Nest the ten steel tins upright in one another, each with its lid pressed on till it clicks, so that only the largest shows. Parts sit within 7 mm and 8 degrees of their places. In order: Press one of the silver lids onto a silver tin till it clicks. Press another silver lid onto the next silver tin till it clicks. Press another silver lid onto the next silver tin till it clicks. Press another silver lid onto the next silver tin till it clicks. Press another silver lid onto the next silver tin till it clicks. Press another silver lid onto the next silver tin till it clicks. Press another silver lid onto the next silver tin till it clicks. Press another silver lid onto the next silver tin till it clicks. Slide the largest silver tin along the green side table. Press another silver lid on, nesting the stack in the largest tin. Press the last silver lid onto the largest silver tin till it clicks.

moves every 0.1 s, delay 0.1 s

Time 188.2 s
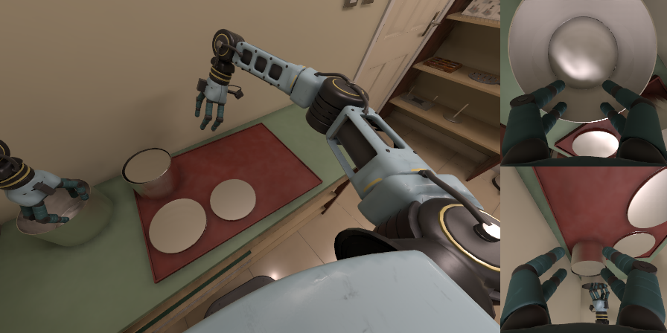C551 R465590367457589482541501409051t519466631i519534631m481534631r481466631e546552327 L376614302500600500521500598051t519534631i519466631m481466631r481534631e382550225

L522500495
L526500494
L527499494
L522499495
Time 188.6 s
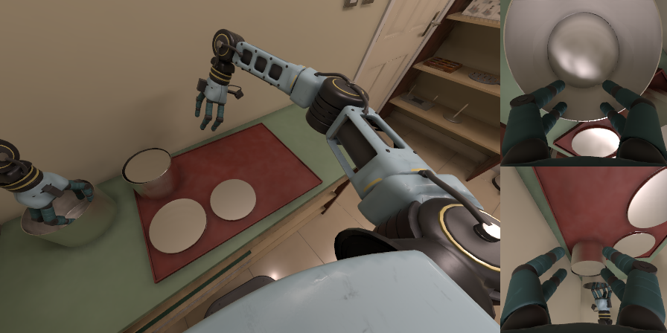C551 R465590367457589482541501409051t519466631i519534631m481534631r481466631e546552327 L382615300500600500521500598051t519534631i519466631m481466631r481534631e381550224

L515498497m500499501r500500501
L507496498
L502492499r500501501
L499483499
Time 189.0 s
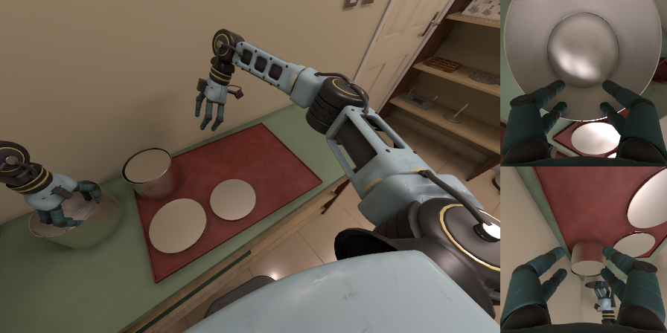C551 R465590367457589482541501409051t519466631i519534631m481534631r481466631e546552327 L386614300500600500521500598051t519534631i519466631m481466631r481534631e381550223

L499475499e501488501
L500473500e501489501
L501476499r500500499e501491501
L501484499e501495502
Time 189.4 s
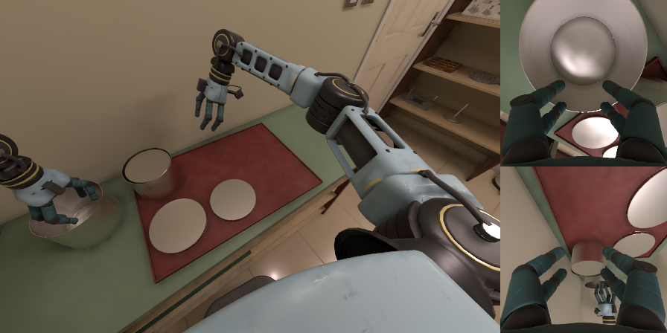C551 R465590367457589482541501409051t519466631i519534631m481534631r481466631e546552327 L386607300500600500521500598051t519534631i519466631m481465632r481535632e381547223

hold
hold
hold
hold
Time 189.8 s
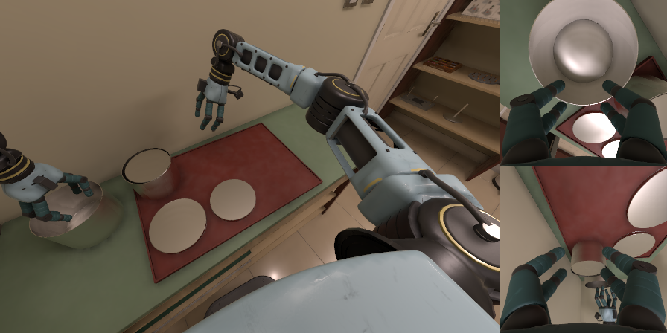C551 R465590367457589482541502409051t519466631i519534631m481534631r481466631e546552327 L386605300500600500521500598051t519534631i519466631m481465632r481534631e381546223

hold
hold
L501500500
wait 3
R503501497500498500500t500496500i500503500m500503500r500497500 L508497500500497499500t500503500i500497500m500497499r500503500
R505503495500496500500 L515495500500493498500
R507505492500493500500t500497500 L525495500499489497500i500497500
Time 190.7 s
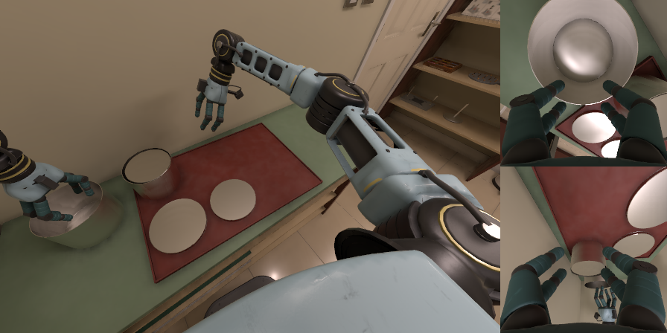C551 R466590367458589481543501410056t519464631i519536631m481536631r481464631e547552327 L387604300501600500519500598055t519536631i519465631m481464631r481536631e381546223

R509507490500490500500 L533497500499485496500m500499500
R510508488500488500500 L540499500499481495500
R511509487500487500500 L544501500500479494500
R512510486500486500500 L546502500500477493500
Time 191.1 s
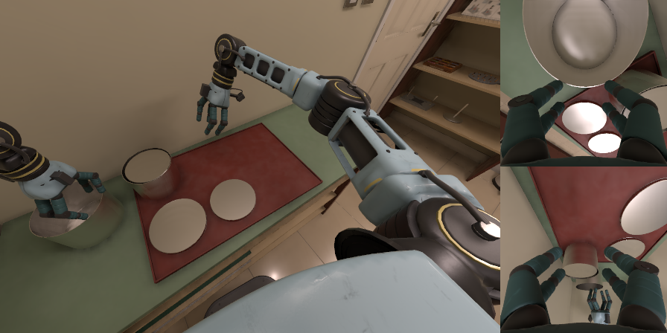C551 R469593364460589477553502415058t519463631i519537631m481537631r481463631e549554327 L399604300506600500500500600057t519537631i519463631m481463631r481537631e382546225

R512511485500486500500 L547502500501477493500
R512512486500486500500 L548503500501477493500
R512511486500486499500 L548504500502477493500
R512511486500485499500 L548505499502477493500e502500506
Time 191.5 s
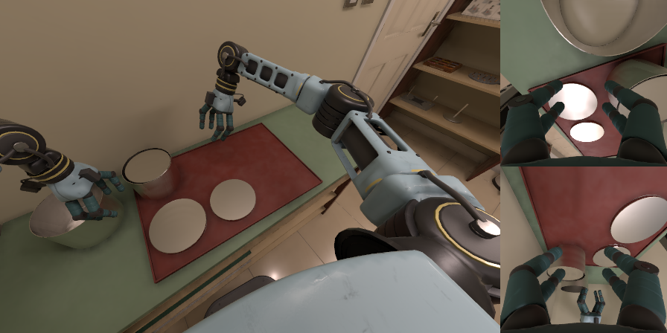C551 R472596359465589471566502425058t519463631i519537631m481537631r481463631e551556327 L414605301512599504475499597057t519537631i519463631m481463631r481537631e382547226

R512512485500485499500 L548505499502477493500
R512512485500485500500 L548505499502477493500
R512512486500486500500 L548505499503477493500
R511512486500486500500 L548506499503477494500
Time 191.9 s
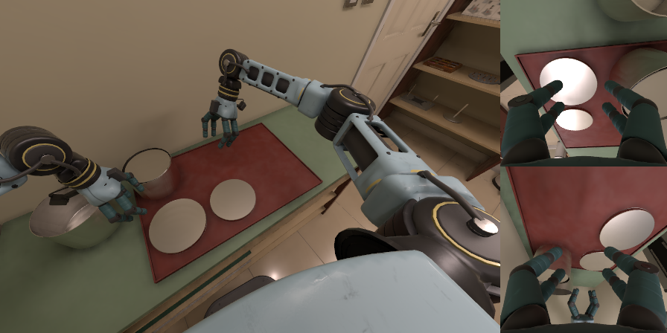C551 R476600355470589466577501436058t519463631i519537631m481537631r481463631e553558327 L429606301517598510451500587057t519537631i519463631m481463631r481537631e383546229

R511512485500486499500 L548506499504477494500
R511513485500485499500 L548507499504477494500
R512513486500485500500 L548507499505477494500
R512513486500485500500 L548508499505477495500
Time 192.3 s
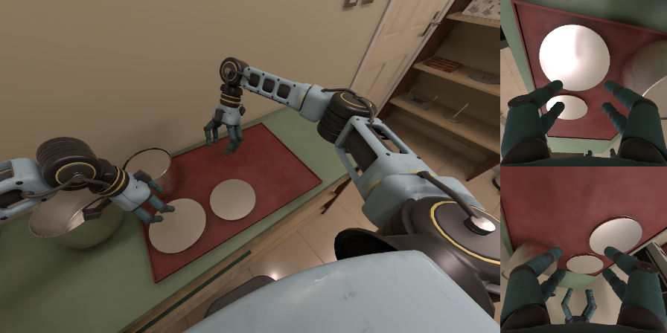C551 R479604350477589462586501450058t519463631i519537631m481537631r481463631e555560327 L444609301519596519430500572057t519537631i519463631m481463631r481537631e384547233

R512514486500486500500 L548508499505477495500e513499525
R511514485500486499500 L549508499505477495500e516500529
R511515485500486499500 L549509499506477495500
R511515485500486500500 L549510499506476496500
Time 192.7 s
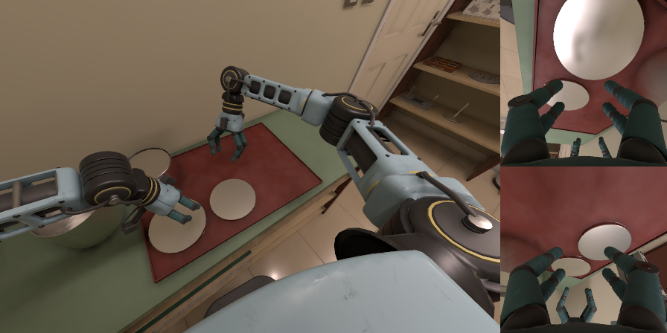C551 R483609346483589458593500464058t519463631i519537631m481537631r481463631e556561326 L459611302517594529414500552057t519537631i519463631m481463631r481537631e389547242

R512516486500486500500 L549511499506476496500
R512518486500486500500 L549512499506477497500
R511519486500486499500 L548513499507477497500
R509520487500487499500 L543514499506480498500
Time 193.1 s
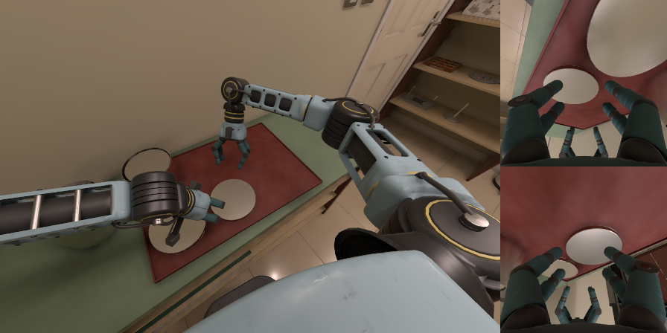C551 R487615342490589456598500479058t519463631i519537631m481537631r481463631e558564326 L475615302511592539404500528057t519537631i519463631m481463631r481537631e399551254

R508519488500489500500 L537514499506482498500e533524528
R505516492500492500500 L527514499504487499500e525530518
R503513494 L518513498503491499500e517533509
L509509499e509524503
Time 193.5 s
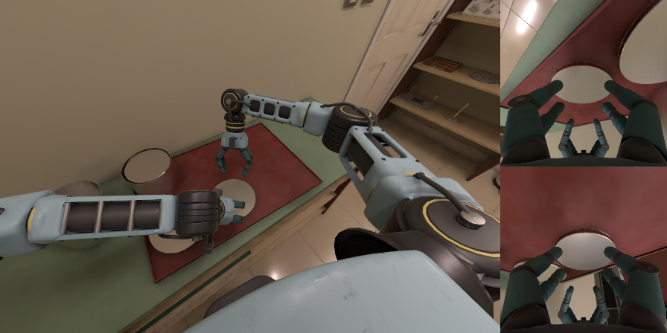C551 R489621339495589455599500489058t519463631i519537631m481537631r481463631e558566325 L485620302505589544401500512057t519537631i519463631m481463631r481537631e408559262

Le503514500
hold
hold
hold
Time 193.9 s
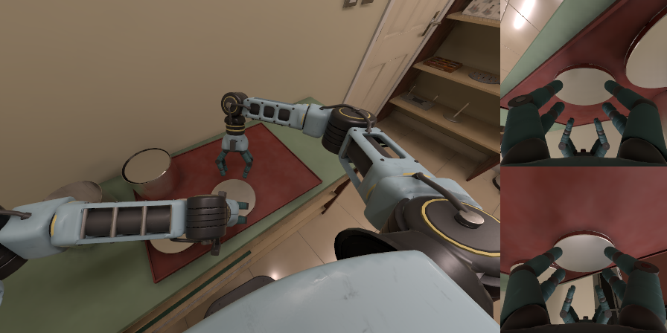C551 R489622339495589455599500489058t519463631i519537631m481537631r481463631e558566325 L486621302505589545400500510057t519537631i519463631m481463631r481537631e409563262

hold
hold
R499500499
L499500498
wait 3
R500510499 L499510500e498514496
R500520498 L498521501e499525493
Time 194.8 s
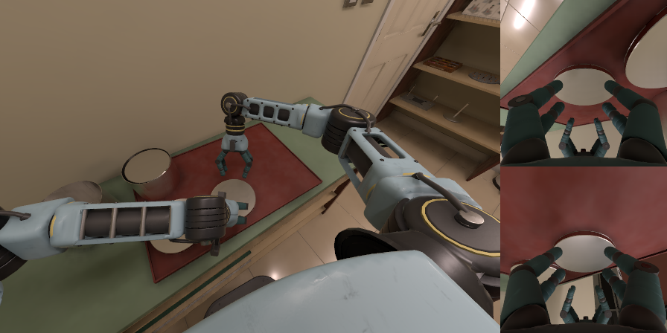C551 R489622339495589455599500489058t519463631i519537631m481537631r481463631e557567325 L485622302505589545401500510057t519537631i519463631m481463631r481537631e409563262

R500529498 L498530501e500534490
R500530498 L498531500e501535489
R500525499 L499526499e501527491
R500518499 L500519499
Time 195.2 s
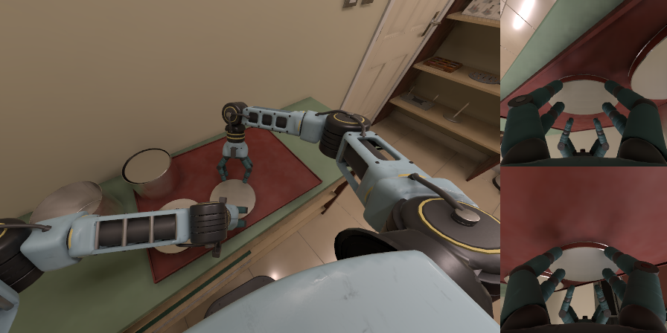C551 R489632339495589455599500489058t519463631i519537631m481537631r481463631e556570324 L485632303505589545400500510057t519537631i519463631m481463631r481537631e409574259

R500510499
L500505499
hold
hold
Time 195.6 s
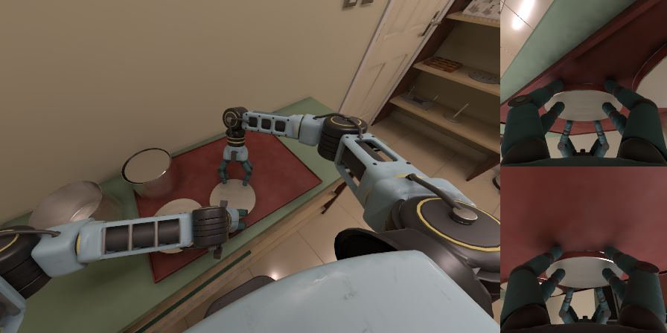C551 R489634339495589455599500489058t519463631i519537631m481537631r481463631e556571324 L485634303505589545400500510057t519537631i519463631m481463631r481537631e409576258

R500501494i500501500 L500501503
R499502490 L501502507
R499502488 L501502509
R499502489 L501502509t499501501
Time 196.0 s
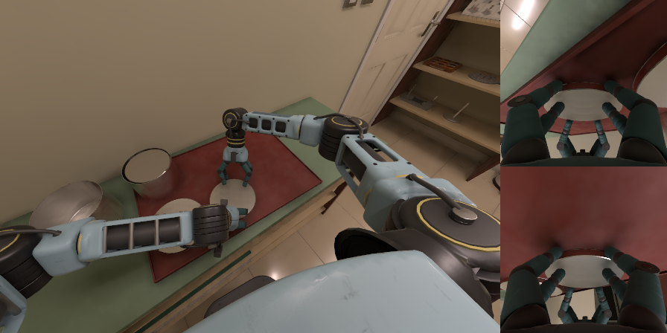C551 R488634337495590456599500489059t519463631i519537631m481537631r481463631e557571325 L485634305505589545401500510058t519537631i519463631m481463631r481537631e410576259

R500502492
R500501494 Li500499501
R500499495 L500499504
R499494495 L500494504
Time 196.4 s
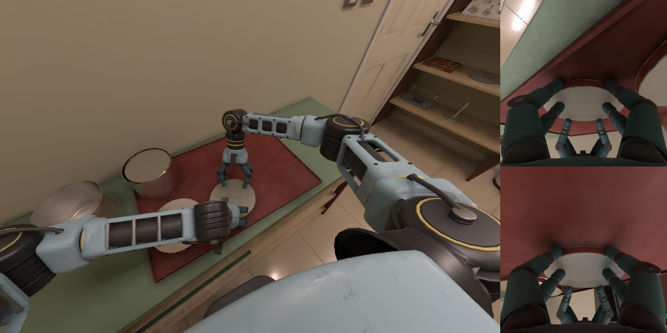C551 R488634336495590456599500489060t519462631i519538631m481537631r481463631e557571325 L485634305504590544401500510058t519538631i519463631m481463631r481537631e410576259

R499484495t499501501i500498501 L499484504
R498472495499501500500 L497472504
R493460496499504500500t499501500 L490459505502503500500t500499500
R486452498499507500500 L480452507502507500500e477472492
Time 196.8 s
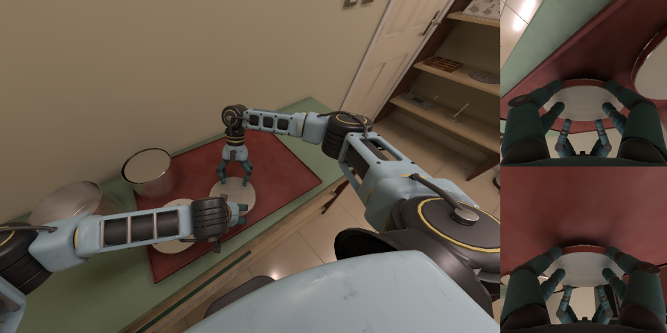C551 R488627336495590457599500488060t519462632i519539631m481537631r481463631e558569325 L484627305505590544401500511060t519538631i519462631m481463631r481537631e409573259

R478450500499511500500i500497500 L466450511502511500500t500498500
R470452502500515500500 L455453514502514499500
R464457503500518500500 L446458516503517499500t499498500
R460462504500520500500t499502500i500496500 L441463518503520499500i500501500
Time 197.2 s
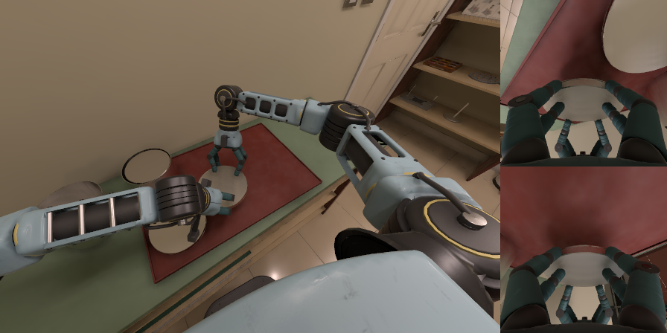C551 R480613338489590458597500474060t519462631i519539631m481537631r481463631e554563326 L472613308512589544403500525059t519538631i519462631m481463631r481537631e397564251

R457468504500521500500 L438468520503521499500
R455473504501522500500 L436472521503522499500
R454477503501523500500 L435476522504522499500
R453480503501524500500i500495500 L435480523504522498500i500502500
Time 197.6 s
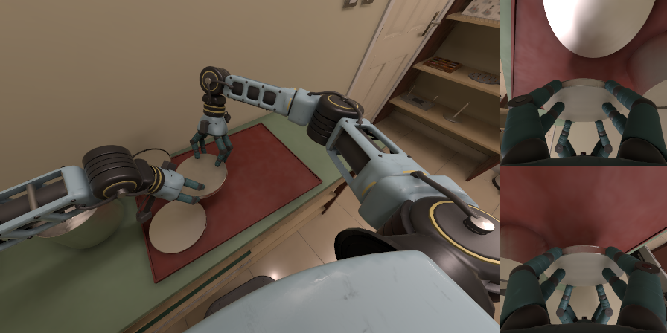C551 R467604341481591463588499453060t518462631i519539631m481537631r481463631e546559326 L452605314522589541412500547059t519538631i519462631m481463631r481537631e386559237

R452482502501524500500 L435482524504523498500
R451485502501524500500 L435485525503523498500t498498499
R449487502501524500500i500494500 L435487526503524498500
R448490501501524500500 L435491527503524498500i500502500
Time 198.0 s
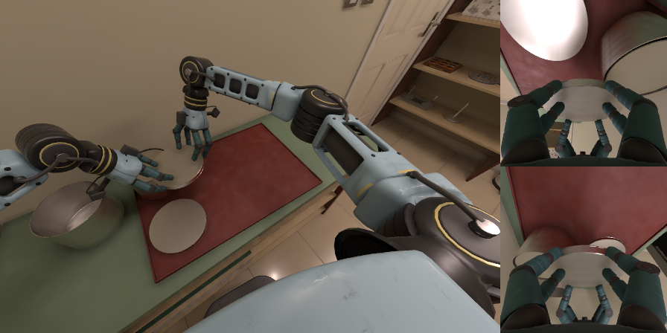C551 R452599344474592471573499432060t518462631i519538631m481537631r481463631e535556325 L431600321534588535427501568059t518538631i519462631m481463631r481537631e384558231

R447493501501524501500t500503500 L436494527503524498500t499498500
R448497500501524501500 L439497527503523498500i500503500
R452501499501522500500i500494500 L446501524503521498500
R459505499501519500500 L456505521503518498500
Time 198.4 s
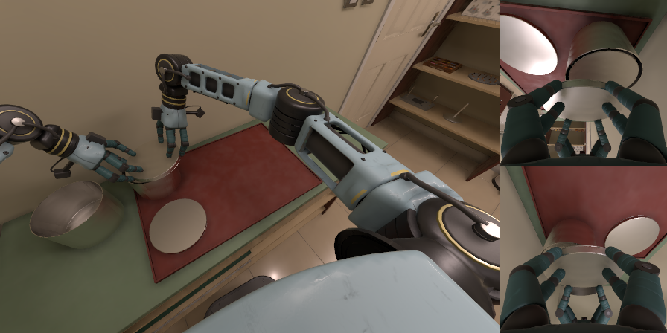C551 R437598346468592479553500415060t519462631i519538631m481537631r481463631e522553319 L410600329543586526446501584059t518538631i519462631m481463631r481537631e387559238

R470508498501514500500t499503500 L471508515503513499500
R480510497500509501500i500493500 L484509509502508499500t499497501i500503500
L495507505
R494504496 L502503503501502500500
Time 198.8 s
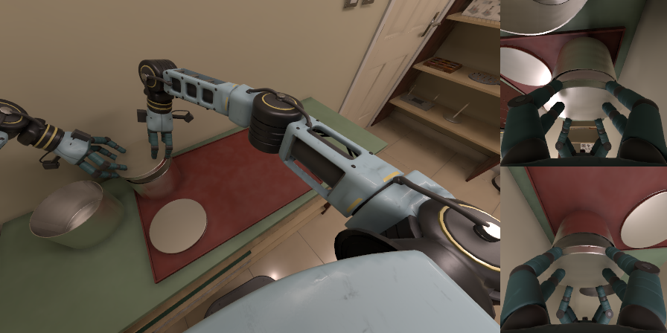C551 R430600346467593484543500410060t519463631i519538631m481537631r481463631e514552315 L401603332547585522456501590059t518538631i519463631m481463631r481537631e391559244

Lt500496500
Ri500492499 L506499501
hold
hold
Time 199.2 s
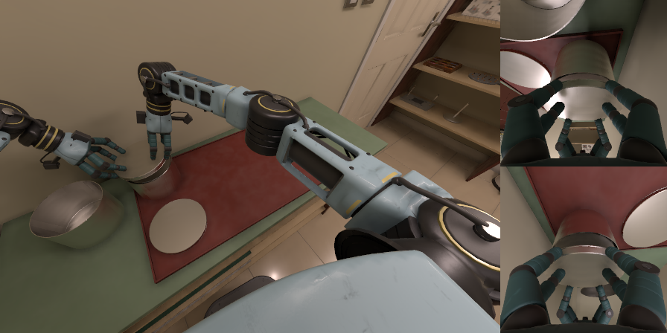C551 R429601346466593484542500409059t519462631i519538631m481537631r481463631e512553314 L401604333547586522457500590059t519538631i519463631m481463631r481537631e392559245

R499505495 L507504500t499496500
R500510495i500492500 L508509500
R500513495 L508512500
R499513496i500491500 L507512501
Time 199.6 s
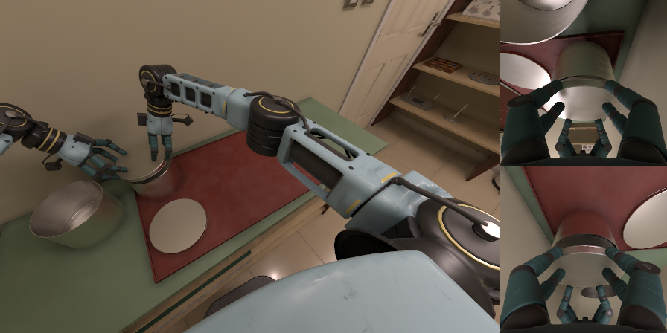C551 R429603346466593484542500409060t519463631i519538631m481537631r481463631e513554314 L401606333547586522457500590059t519538631i519463631m481463631r481537631e392560245

R499510496 L506509501t499495499
R499508496 L507506501
R500504496 L508503501i500503500
R501502497t499504500 L509501502t499496500
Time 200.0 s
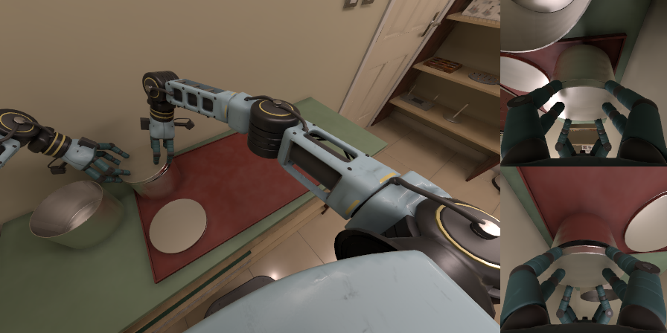C551 R429606346466593484542500409059t519462631i519538631m481537631r481463631e514556314 L401609333547586522457500590059t519537631i519462631m481463631r481537631e392562245

R502500498i500490500 L510499503
R503500499 L511498503i500504500
R503502498499501503500 L511498503500501501500
R503504498499501505500t500504500 L511498503500501503500
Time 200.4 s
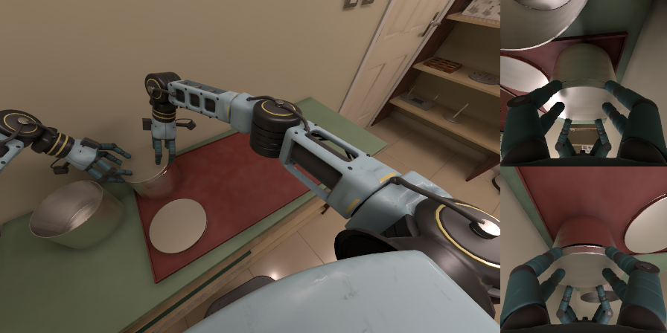C551 R430607346466593484542500409059t518463631i519538631m481537631r481463631e515556315 L402609333546586522457500590059t519537631i519462631m481463631r481537631e393562246

R503506498498501507500 L511499503499501505500i500505500
R503506499497500507500 L511499503498500505500
R502506499i500490499 L510500503i500505500
R501504498i500490499 L509501502t499496501i500505501
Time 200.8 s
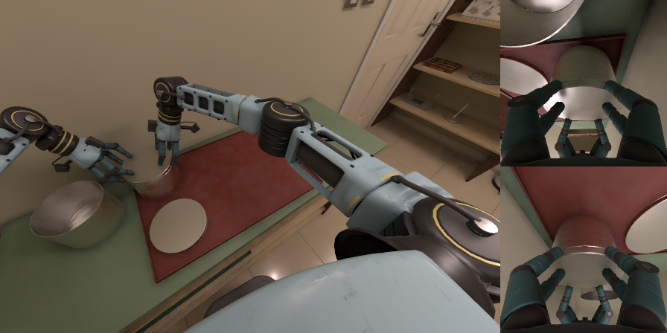C551 R431609347461590482542500409059t519463631i519538631m481537631r481463631e520559318 L403610334541589520457500590059t519537631i519462631m481463631r481537631e393561247

hold
Ri500490499
Li500506500
hold
hold
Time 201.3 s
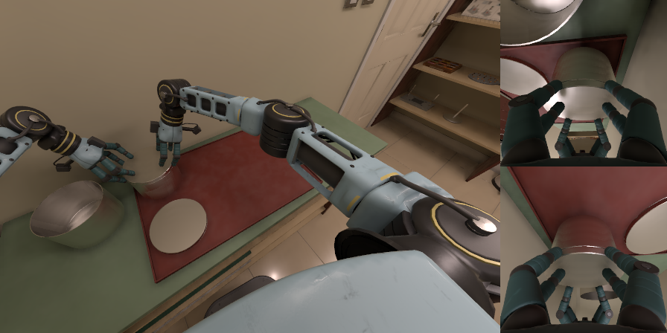C551 R431610347460590482542500409059t519462631i519537631m481537631r481463631e520560318 L403610334541589519457500590059t519537632i519462631m481463631r481537631e393561247

R498503497 L507503501t498495499
R498507496 L506507501
R498509496 L506509501
R498510496t500505499 L507510501
R497511497 L507511501
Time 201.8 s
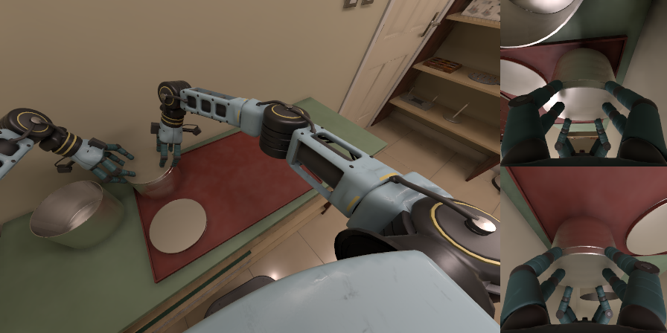C551 R431612347460590482542500409058t519462631i519536631m481537631r481463631e519560318 L403612334540589520457500590059t518538631i519463631m481463631r481537631e393562247

R497511498 L507511502t500494500
R497511498 L506511502
R497509498500500501500t499505500i500492500 L506509502
R496506498 L507506503
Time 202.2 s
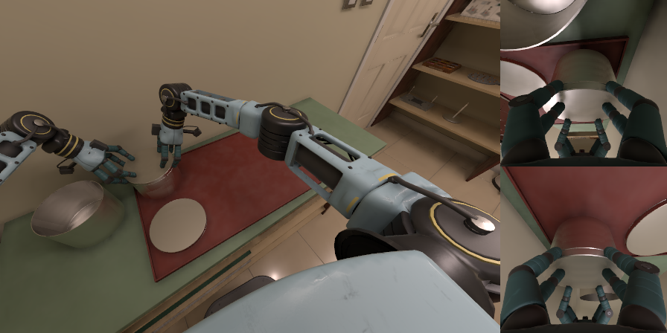C551 R431612348460590481542500409057t519462631i519536630m481536631r481463631e518561319 L402613334541589520457500590059t518539631i519464631m481463630r481537631e393562249

R495503497i500493500 L508502503t500493500i500504500m500499501
R493500497i500493501m500502501 L509500504500502500500
R492499496t499506501 L511498504500503500500t500492500i500504500r500500501
R492497495 L511497504i500504500m500499501
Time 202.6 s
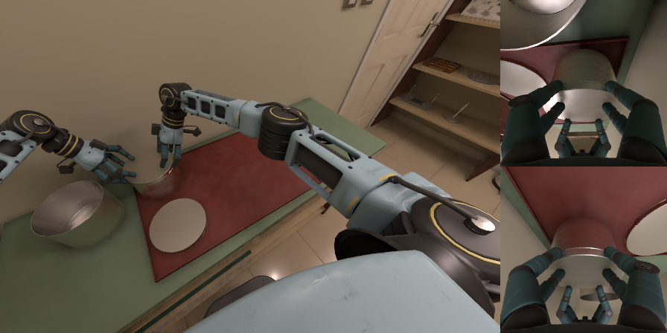C551 R431612347460590481542500409058t519463631i519537631m481538631r481464631e518560318 L402612334541589519457500590059t519538631i519463631m481463631r481537631e393562248

R493496494i500492500 L512496503501502499500m500500501
R493495493i500491500m500499500 L511494503
R493493493t499503500i500490500 L511493502i500506500
R494491493t499502500m500498500 L511490502
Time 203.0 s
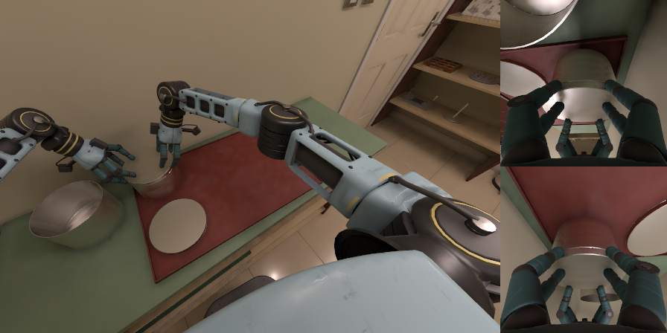C551 R431611347461590482542500409058t519465632i519539631m481539632r481463631e519560317 L403612333540590518458500591059t520536631i519461631m481462632r481537631e394561247

R494489492 L512488501t497494501i500507500
R494485491i500489499 L511485501
R492481489t498501499i500488499 L509481500502502498500t497494500
R490472487499503503500 L506472498502503498500t497494499m500500499
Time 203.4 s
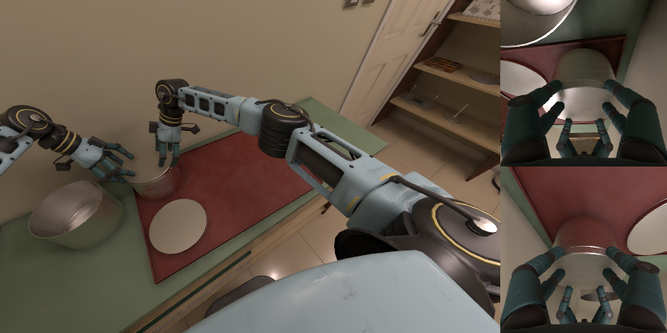C551 R431609346461590482543500410059t519464632i519539631m481537632r481463631e520558317 L403609333540590518458500591059t520537632i519462631m481462632r481537632e394560246

R487463485499504503500 L503463497501504498500i500507500
R483449482500505502500i500488499 L500450495501506498500t496494499
R481440480500506502500 L497440494501507498500
R481438479500506502500 L497439493502507498500
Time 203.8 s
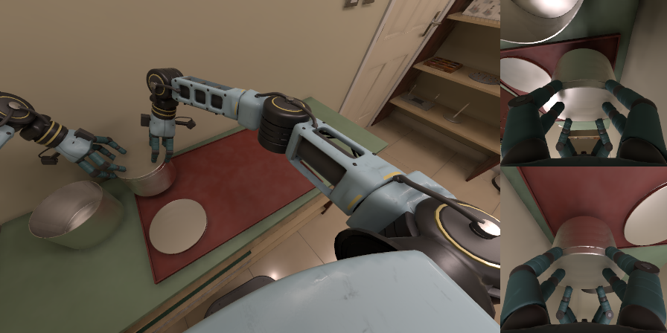C551 R428599344461591484539500408059t519463631i519538631m481537632r481463631e518552316 L400599331541590517462500592059t519538631i519463631m481463631r481537632e393554246

R483445480499505503500t498502500 L499445494502506498500i500506499
R485457483499504503500m500500499 L503457496502505498500t496492499
R488468486499503503500 L506468498501505498500
R491479490i500488499 L509479499
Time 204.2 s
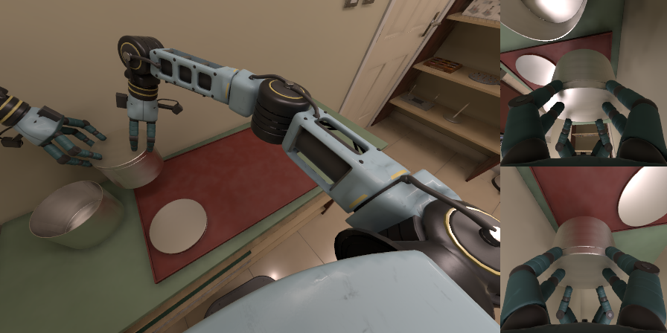C551 R425583340460591486534500406059t519463631i519538631m481537631r481463631e515545315 L396584329541590515466500594059t519539631i519463631m481462631r481537632e395548248

Lt497491499
Ri500487498
hold
Lt497490499
